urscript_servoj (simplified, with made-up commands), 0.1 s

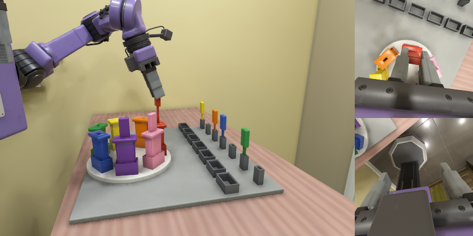R joints 152 44 70 116 100 117 -153, 334 -130 1177, 0 0 -100, 0 -100 0, 94. L joints 135 47 62 112 -49 -102 -62, 503 212 1076, 30 16 -94, 48 -87 1, 23. Torso joints 720. Base. Camera 646 -385 1174, -14 95 -27, 99 14 -1
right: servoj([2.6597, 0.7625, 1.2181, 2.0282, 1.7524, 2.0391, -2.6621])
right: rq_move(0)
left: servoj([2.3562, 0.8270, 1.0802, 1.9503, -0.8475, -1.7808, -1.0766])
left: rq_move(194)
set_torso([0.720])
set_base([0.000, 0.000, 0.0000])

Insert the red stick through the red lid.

left: servoj([2.2997, 0.8428, 1.0508, 1.9970, -0.9525, -1.7034, -1.0668])
left: rq_move(224)
